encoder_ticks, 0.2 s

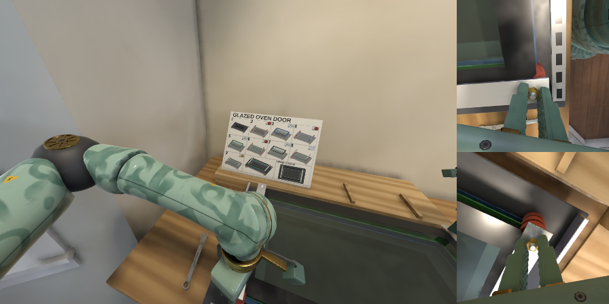R joints 107 76 -101 59 126 -104 -5, 463 -651 132, 0 0 -100, 35 -94 0, 13. L joints 110 8 -99 118 122 -94 10, 337 -23 131, -1 0 -100, -79 61 1, 13. Torso joints 246. Base. Head 0 30. Camera 196 -1 536, 87 0 -50, 0 -100 0
3269,2912,902,2719,3487,865,1990,13,3298,2134,916,3388,3435,975,2163,13,246,0,0,2048,2049,2389

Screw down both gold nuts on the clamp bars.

3275,2911,895,2719,3490,864,2279,11,3258,2140,949,3387,3439,915,1918,11,246,0,0,2048,2049,2389
